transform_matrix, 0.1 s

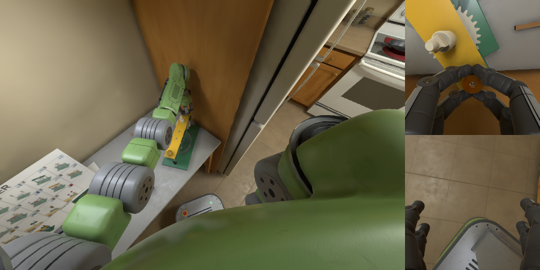R -172 -261 566, -40 -25 -88, -64 76 8, 126, tips 18 -74 147, 18 74 147, -18 74 147, -18 -74 147. L 620 -107 1032, 0 0 -100, 90 43 0, 0, tips 19 6 145, 18 -7 146, -18 -6 145, -18 6 145. Base. Head -20 60. Camera 95 -25 1660, 47 -17 -87, -34 -94 0
right matrix: -0.650 -0.644 -0.403 -0.172 -0.601 0.760 -0.247 -0.261 0.466 0.082 -0.881 0.566; gripper: 0.126; thumb: 0.018 -0.074 0.147; index: 0.018 0.074 0.147; middle: -0.018 0.074 0.147; ring: -0.018 -0.074 0.147
left matrix: -0.429 0.903 0.000 0.620 0.903 0.429 0.004 -0.107 0.003 0.001 -1.000 1.032; gripper: 0.000; thumb: 0.019 0.006 0.145; index: 0.018 -0.007 0.146; middle: -0.018 -0.006 0.145; ring: -0.018 0.006 0.145
base: 0.000 0.000 0.000
head: -0.348 1.048

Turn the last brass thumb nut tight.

right matrix: -0.650 -0.644 -0.403 -0.172 -0.601 0.760 -0.247 -0.260 0.466 0.082 -0.881 0.566
left matrix: 0.035 0.999 0.001 0.619 0.999 -0.036 0.004 -0.107 0.004 0.000 -1.000 1.033; thumb: 0.018 0.002 0.143; index: 0.018 0.004 0.140; middle: -0.018 0.003 0.141; ring: -0.018 -0.004 0.141
